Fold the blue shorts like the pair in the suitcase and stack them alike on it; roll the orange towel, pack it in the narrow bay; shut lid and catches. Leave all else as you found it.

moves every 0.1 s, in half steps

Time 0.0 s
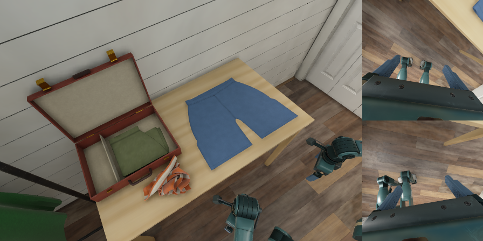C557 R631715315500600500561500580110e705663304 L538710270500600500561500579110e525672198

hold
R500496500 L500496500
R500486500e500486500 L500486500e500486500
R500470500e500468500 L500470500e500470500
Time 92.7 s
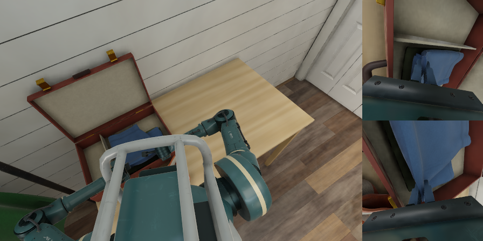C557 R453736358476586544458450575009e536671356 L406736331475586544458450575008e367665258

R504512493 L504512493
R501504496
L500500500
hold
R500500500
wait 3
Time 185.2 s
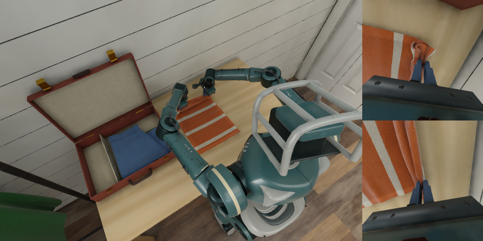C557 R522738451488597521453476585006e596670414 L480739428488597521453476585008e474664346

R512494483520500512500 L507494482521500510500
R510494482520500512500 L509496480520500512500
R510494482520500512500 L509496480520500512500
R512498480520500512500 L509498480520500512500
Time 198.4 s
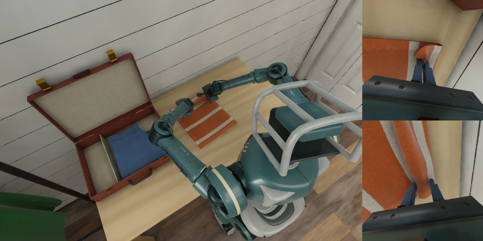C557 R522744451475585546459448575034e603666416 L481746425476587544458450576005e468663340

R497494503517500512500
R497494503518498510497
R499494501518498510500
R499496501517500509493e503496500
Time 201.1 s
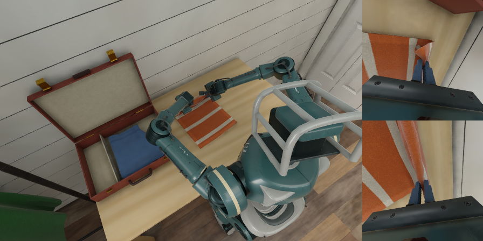C557 R525732446474585546459447574009e608658415 L483734422480590538457457579005e467655338

R507450490485500493497 L507448487493500496500
R506454489483500491500 L506454489493500496500
R506460489485500490500 L506458492492500497500
R506468492486502491500 L504466493492500497500
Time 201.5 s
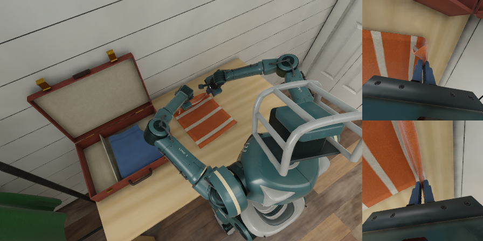C557 R526722444480591536456459580008e609654414 L484724420482593533456462581005e466651335

R504476493486502491500 L504474493493500496500
R501486496 L503488494
R501496499 L500496497
hold
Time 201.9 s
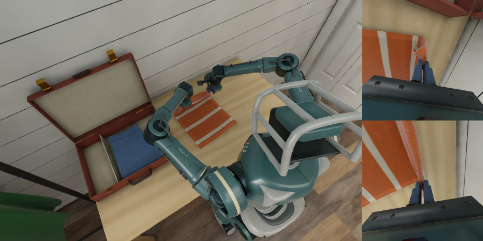C557 R527719443483594530455465582008e608653414 L485720419484594530455466582005e466650335

hold
hold
hold
R500500500
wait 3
R506482492504498501500 L504480493503500503500
R509462483507498504500e521468493 L509458483507500504500
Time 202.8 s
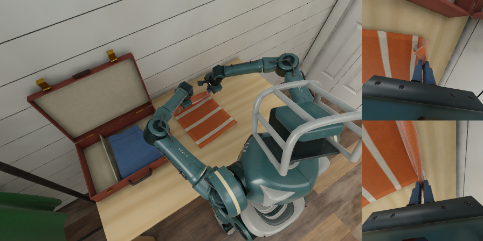C557 R527718442483593531455464582008e609652414 L485719419483594531455465582005e466649334

R515446475508500506500 L515440475510500504500
R516440471510500504500 L515434472510500504500
R518436469510500504500 L518428469508500506500
R518430466511500506500 L519422468508500506500e502450462
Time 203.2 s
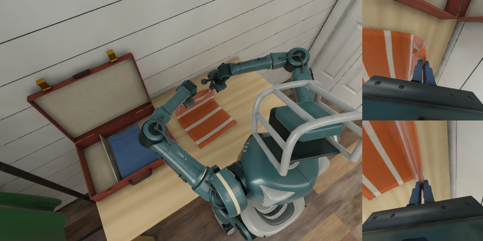C557 R530706436479590538456457579008e615644412 L488706413480590538457457579005e465641327

R519426465510500507500 L519418465510500507500
R519424465508500506500 L519418465511500506500
R518428469510500504500e527460479 L518422469510500504500
R516430471510500504500e524460476 L515424472510500504500
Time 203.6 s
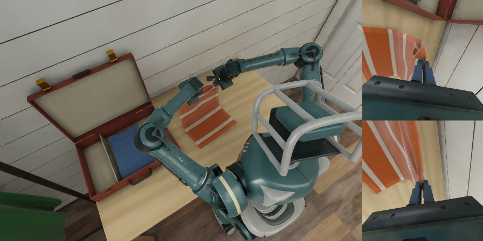C557 R534690429475586544459449576008e622636408 L492689406476586544459450576005e465631318

R516430473510500504500 L513426473510500507500
R513428476511500506500 L515424475510500507500
R512424478511500506497 L515424478511498506500
R513422476511500506500 L513422476511500506500
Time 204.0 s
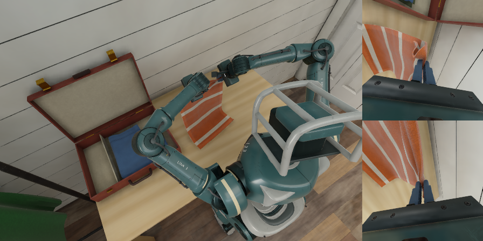C557 R537675424472581551461442571008e627629404 L495673401472582551461442572005e467625311

R513420476511500506500e520466472 L512420475511500506500e513468465
R512420478511500506500 L512420478511500506500
R510424479511500506500 L513424479513500507500
R510428482511500506500 L512428480513500507500
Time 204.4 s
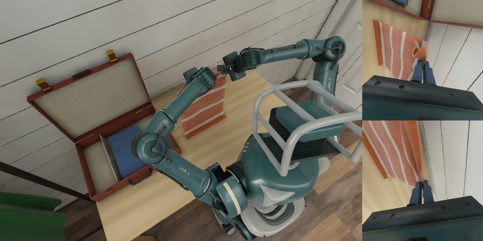C557 R540658419468576557464435566007e631623398 L498656396469576557464435567005e469619305

R510434485511500506500 L510434482513500507500
R510440485513500507500 L509440486511500506500
R506450489513500507500e513482479 L506452489511500506500
R503462492511500506500 L506464492511500506500
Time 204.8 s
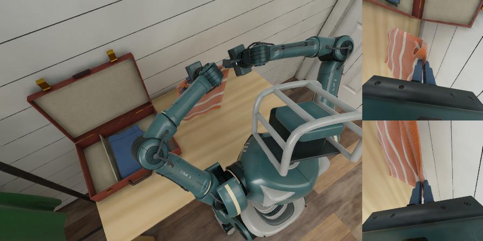C557 R542646416465569563467428561007e634620394 L499644392466570563467428561005e471616300

R501478496 L503480494
hold
L499498501501500501500
hold
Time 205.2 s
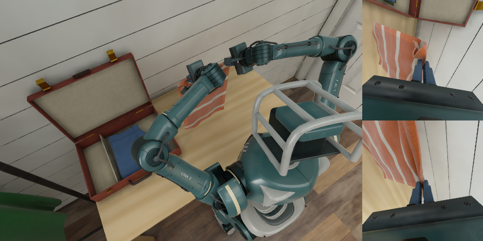C557 R542643415464567565468426559007e634619393 L500641392465567565468426559005e471616299

hold
hold
hold
hold
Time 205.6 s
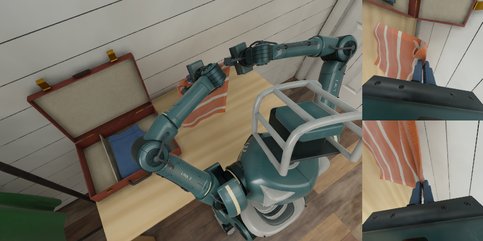C557 R542643415464567565468426559007e634619393 L500641392464567565468426559005e471616299

hold
hold
hold
B500499500
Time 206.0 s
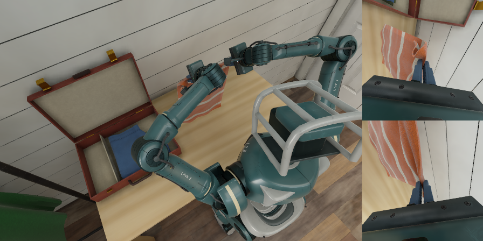C557 R542643415464567565468426559007e634619393 L500641392464567565468426559005e471616299

B500494500
B499487500
R504500501501500501500 B499480500
B499475500
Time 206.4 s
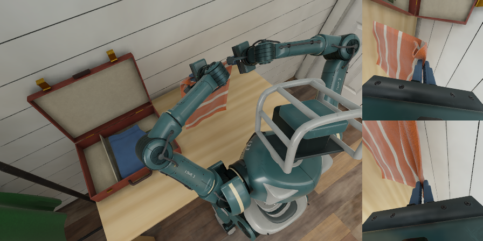C557 R546643417464567565468426559007e638619395 L504641394465567565468426559005e476616301

B500471500
R500500500 B500467501
B499465501
B499464500
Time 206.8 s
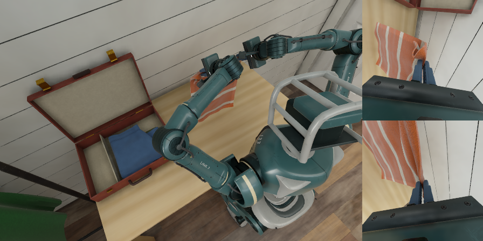C557 R558643423464567565468426559007e650619402 L515641400464567565468426559005e487616307

B499465500
B499467500
B499470501
B500475500
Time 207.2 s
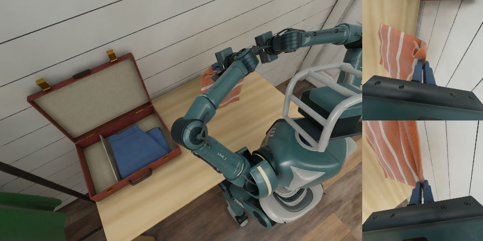C557 R571643430464567565468426559007e663619408 L528641407464567565468426559005e500616314

B500480500
B500486500
B499493500
hold
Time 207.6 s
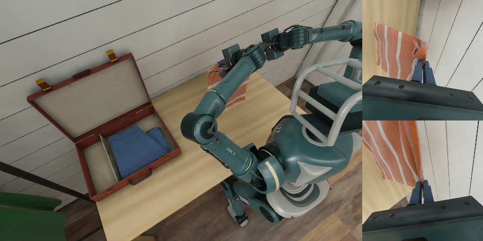C557 R576643433464567565468426559007e668619411 L534641410464567565468426559005e506616317

hold
hold
hold
hold
